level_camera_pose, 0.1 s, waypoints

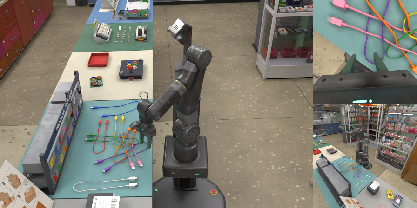R -96 1188 1435, -7 99 -7, -69 0 72, 46. Base. Camera 1228, -2 54 84, 100 3 0
R476797609493599493431500572046 B500500500

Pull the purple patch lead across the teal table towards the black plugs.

R476802609493599493431500572022
